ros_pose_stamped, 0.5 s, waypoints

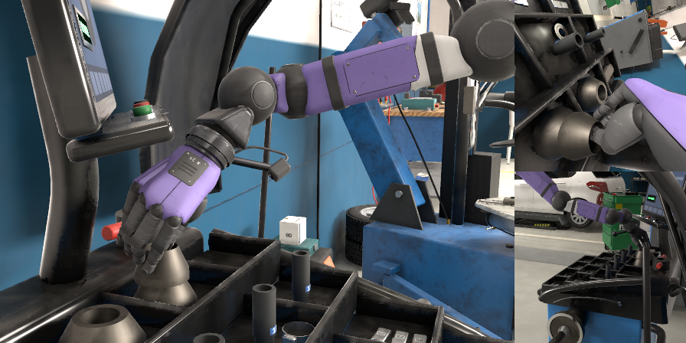R 638 238 77, 49 1 -87, -9 100 -4, 9, tips 16 36 121, 20 63 123, 2 56 122, -12 56 119, -27 57 107. Camera 281 769 291, 38 -91 -17, -92 -38 -1
pose: {position: {x: 0.6378, y: 0.2377, z: 0.0767}, orientation: {x: -0.046, y: 0.966, z: -0.009, w: 0.253}}
gripper: {position: 0.0087}
thumb: {thumb_x: 0.0155, thumb_y: 0.0356, thumb_z: 0.1210}
index: {index_x: 0.0199, index_y: 0.0629, index_z: 0.1227}
middle: {middle_x: 0.0024, middle_y: 0.0556, middle_z: 0.1225}
ring: {ring_x: -0.0124, ring_y: 0.0560, ring_z: 0.1189}
little: {little_x: -0.0273, little_y: 0.0570, little_z: 0.1075}

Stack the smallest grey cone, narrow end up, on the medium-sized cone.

pose: {position: {x: 0.6157, y: 0.2377, z: 0.1139}, orientation: {x: -0.044, y: 0.927, z: -0.013, w: 0.373}}
gripper: {position: 0.0391}
thumb: {thumb_x: 0.0155, thumb_y: 0.0206, thumb_z: 0.1220}
index: {index_x: 0.0209, index_y: 0.0747, index_z: 0.1231}
middle: {middle_x: 0.0033, middle_y: 0.0742, middle_z: 0.1226}
ring: {ring_x: -0.0125, ring_y: 0.0759, ring_z: 0.1191}
little: {little_x: -0.0273, little_y: 0.0778, little_z: 0.1070}
